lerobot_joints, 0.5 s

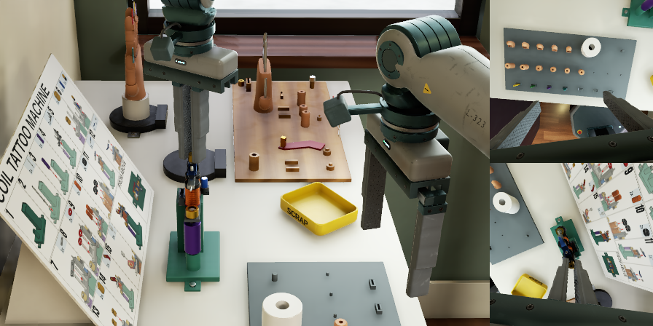R joints 85 21 -88 75 86 -89 8, 713 -113 172, 0 0 -100, 71 -70 0, 12. L joints 73 42 -73 118 81 -101 73, 528 196 178, 0 0 -100, 0 -100 0, 128. Torso joints 758. Base. Camera 914 925 767, -23 -83 -50, -97 25 1
{"right_j1.pos": 85.3, "right_j2.pos": 21.2, "right_j3.pos": -87.9, "right_j4.pos": 74.6, "right_j5.pos": 85.6, "right_j6.pos": -89.0, "right_j7.pos": 8.1, "right_grip.pos": 9, "left_j1.pos": 72.6, "left_j2.pos": 42.1, "left_j3.pos": -72.7, "left_j4.pos": 118.2, "left_j5.pos": 81.0, "left_j6.pos": -100.7, "left_j7.pos": 73.3, "left_grip.pos": 100, "t1.pos": 758.3, "forward.pos": 0.0, "left.pos": 0.0, "turn_left.pos": 0.0}

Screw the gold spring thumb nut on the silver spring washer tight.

{"right_j1.pos": 85.8, "right_j2.pos": 21.3, "right_j3.pos": -88.3, "right_j4.pos": 74.6, "right_j5.pos": 86.1, "right_j6.pos": -89.0, "right_j7.pos": -4.5, "right_grip.pos": 13, "left_j1.pos": 72.9, "left_j2.pos": 42.1, "left_j3.pos": -72.6, "left_j4.pos": 118.2, "left_j5.pos": 81.2, "left_j6.pos": -100.9, "left_j7.pos": 73.4, "left_grip.pos": 100, "t1.pos": 755.3, "forward.pos": 0.0, "left.pos": 0.0, "turn_left.pos": 0.0}
